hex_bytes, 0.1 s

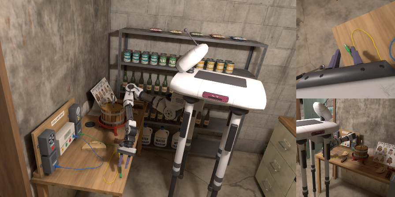R -79 919 981, -16 82 -54, -96 -1 28, 34. Base. Camera 993, 4 41 91, 100 -9 0

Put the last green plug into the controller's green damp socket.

7ED80F861800800800B1C800800800
